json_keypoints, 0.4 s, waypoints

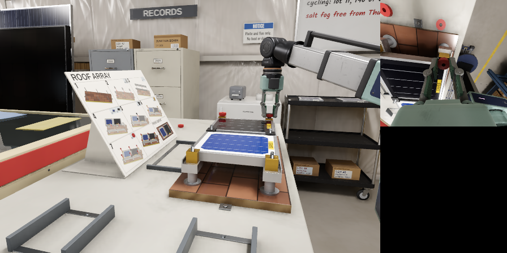R 436 510 994, 0 0 -100, 34 -94 0, 25. Base. Camera -542 378 1157, 89 41 -22, 42 -91 0
{"arm": {"points": [436.6, 510.2, 1113.6, 428.8, 531.6, 993.7, 444.0, 489.4, 993.5]}, "base": [0.0, 0.0, 0.000]}

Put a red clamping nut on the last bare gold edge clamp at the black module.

{"arm": {"points": [436.3, 510.1, 1112.7, 447.2, 524.8, 992.7, 425.6, 496.1, 992.6]}}
